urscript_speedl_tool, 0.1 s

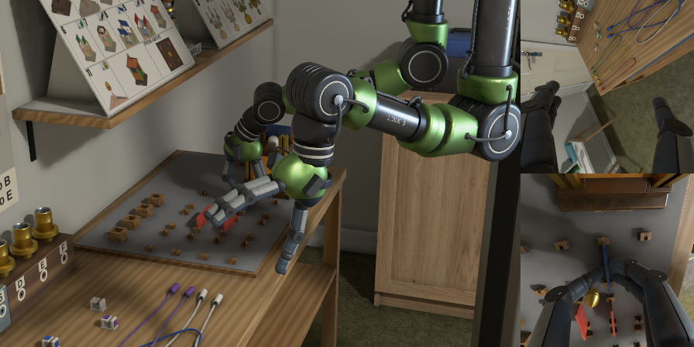R -37 741 1730, 5 100 -2, 95 -6 -31, 10, tips 0 -14 145, 12 13 147, -12 14 146. L -16 518 1038, -63 71 -31, 64 71 31, 126, tips 0 75 145, 12 -74 147, -12 -74 147. Base. Camera 790, 0 37 93, 100 0 0

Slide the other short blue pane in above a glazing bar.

speedl(in_tool([0.000, 0.000, 0.000, 0.00, 0.00, 0.00]), a=5) # right
rq_move(250) # right
set_thumb([0.000, 0.015, 0.000]) # right
set_index([0.000, -0.016, 0.000]) # right
set_middle([0.000, -0.012, 0.000]) # right
speedl(in_tool([0.000, 0.000, 0.000, 0.00, 0.00, 0.00]), a=5) # left
rq_move(0) # left
set_thumb([0.000, 0.000, 0.000]) # left
set_index([0.000, 0.000, 0.000]) # left
set_middle([0.000, 0.000, 0.000]) # left
set_base([0.000, 0.000, 0.00])
